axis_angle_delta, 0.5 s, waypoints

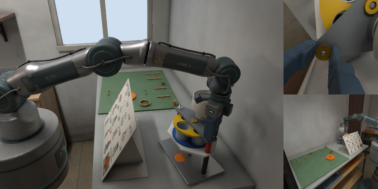R 770 -172 220, -1 0 -100, 75 66 0, 28. Base. Camera 424 -747 733, 12 86 -49, 99 -15 -1

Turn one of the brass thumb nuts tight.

position: 0.3 -1.3 0.0; rotation: -0.01 0.00 -1.00 56.3; gripper: 3.9
base: 0.0 0.0 0.0
